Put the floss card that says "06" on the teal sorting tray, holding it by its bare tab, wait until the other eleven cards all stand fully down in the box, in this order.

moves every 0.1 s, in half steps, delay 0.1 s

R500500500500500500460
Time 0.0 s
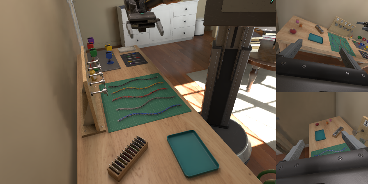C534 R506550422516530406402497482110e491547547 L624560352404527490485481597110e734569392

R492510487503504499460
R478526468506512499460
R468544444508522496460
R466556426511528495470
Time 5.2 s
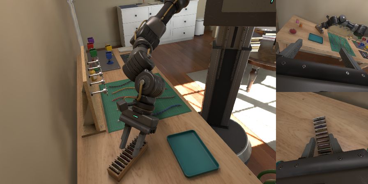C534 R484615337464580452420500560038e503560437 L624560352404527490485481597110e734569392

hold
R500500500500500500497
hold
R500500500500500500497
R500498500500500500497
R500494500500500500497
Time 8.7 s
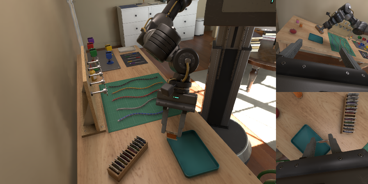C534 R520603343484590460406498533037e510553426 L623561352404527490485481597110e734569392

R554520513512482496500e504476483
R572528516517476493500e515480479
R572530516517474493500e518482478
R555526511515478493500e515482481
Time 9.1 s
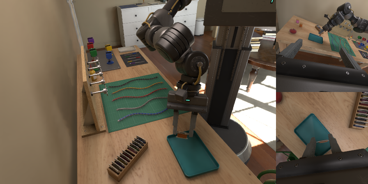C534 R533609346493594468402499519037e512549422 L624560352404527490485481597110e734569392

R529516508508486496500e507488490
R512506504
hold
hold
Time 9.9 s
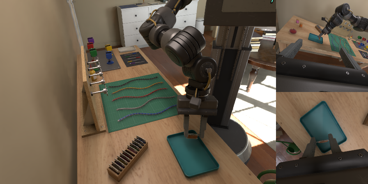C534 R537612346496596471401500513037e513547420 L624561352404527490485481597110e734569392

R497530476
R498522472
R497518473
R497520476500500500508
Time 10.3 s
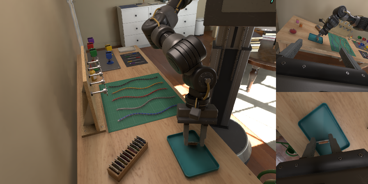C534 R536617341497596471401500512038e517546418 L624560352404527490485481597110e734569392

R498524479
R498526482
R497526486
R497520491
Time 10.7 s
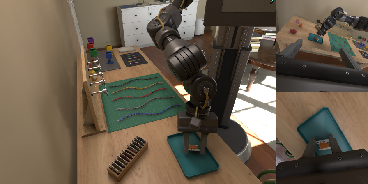C534 R536622338497596472401500512038e521546415 L624561352404527490485481597110e734569392

R498512496
hold
hold
R500502500500500500511
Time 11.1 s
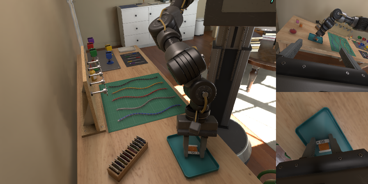C534 R536623337497596471401500513038e522547415 L624560352404527490485481597110e734569392

hold
hold
hold
hold
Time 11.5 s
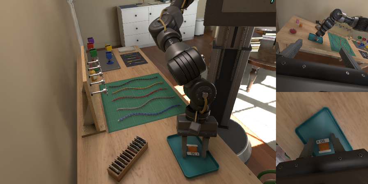C534 R536623337496596472401500513049e522547415 L624561352404527490485481597110e734569392

R502488501497500501500
R502474501
R501450506492500502500
R499426512484500501500
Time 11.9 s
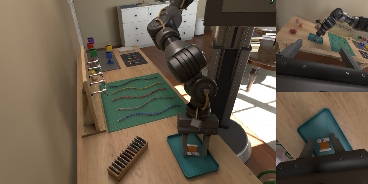C534 R536619338496595469401500512049e519546416 L624561352404527490485480597110e734569392

R500408522477500501500
R501398527474500502500e429480539
R503408531476500503500e440468531
R503428527483500503500e451458522
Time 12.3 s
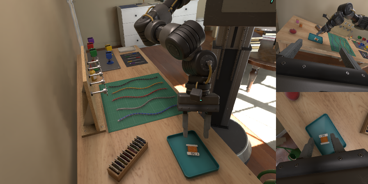C534 R536600342494589454401500512049e506543424 L623560352404527490485481597110e734569392

R504458519490500500500e473468511
Re488482504
hold
hold
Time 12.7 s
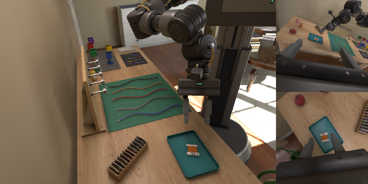C534 R537595345494587450401500513049e502539425 L624561352404527490485480597110e734569392

hold
hold
hold
hold
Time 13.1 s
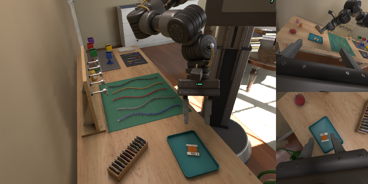C534 R537595345494587450401500513049e502539425 L624560352404527490485481597110e734569392

hold
hold
hold
hold
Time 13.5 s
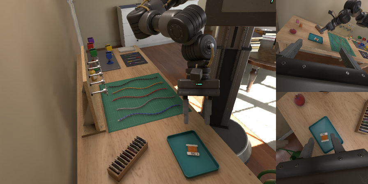C534 R537595345494587450401500513049e502539425 L624561352404527490485481597110e734569392

hold
hold
hold
hold
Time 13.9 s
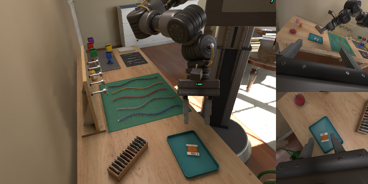C534 R537595345494587450401500513049e502539425 L624561352404527490485481597110e734569392

hold
hold
hold
hold
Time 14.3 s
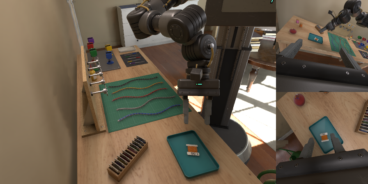C534 R537595345494587450401500513049e502539425 L624561352404527490485481597110e734569392

done
